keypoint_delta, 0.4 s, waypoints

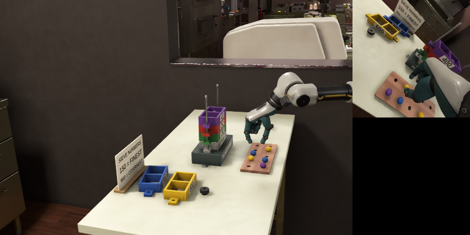R 256 510 1292, -1 100 2, -97 -2 22, 14, tips 15 27 124, 15 68 125, 7 43 74, -10 40 66, -21 39 60. Base. Camera 1375, -1 31 95, 100 5 0

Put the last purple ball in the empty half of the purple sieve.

R521538478505499490498500500t500501500i500500500m500500500r500500500l500500500 B500500500
